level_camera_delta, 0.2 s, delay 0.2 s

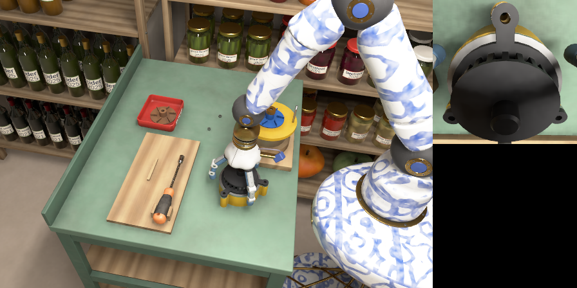R 88 832 639, -1 100 0, -65 -1 -76, 128, tips 0 -72 147, 62 36 147, -62 36 147. Base. Camera 879, 2 73 68, 100 -3 0

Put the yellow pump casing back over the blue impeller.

R500504500500500500498t500503500i497498500m502499500 B500500500
